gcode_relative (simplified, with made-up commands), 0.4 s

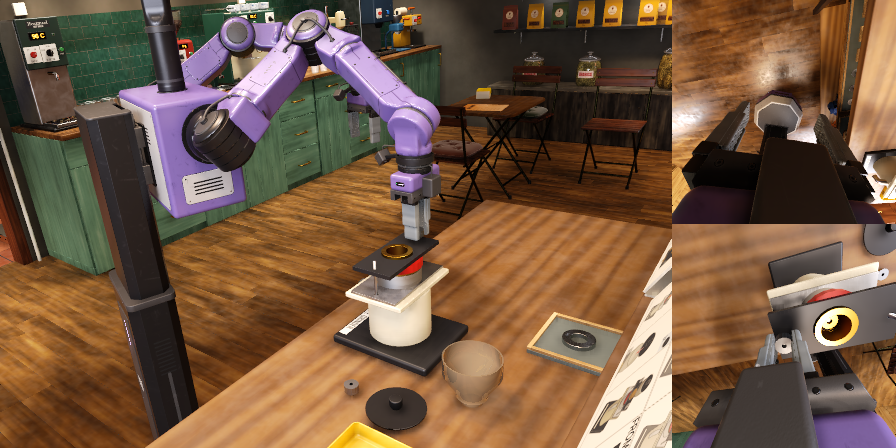R 330 -515 205, 0 0 -100, -96 -29 0, 23. L 586 36 254, 0 0 -100, 0 -100 0, 94. Base. Camera -288 -1295 633, 46 81 -38, 85 -52 -8

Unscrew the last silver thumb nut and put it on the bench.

T1 G91 G1 X0.0 Y0.0 Z0.0 A0.0 B0.0 C45.8 S0.1
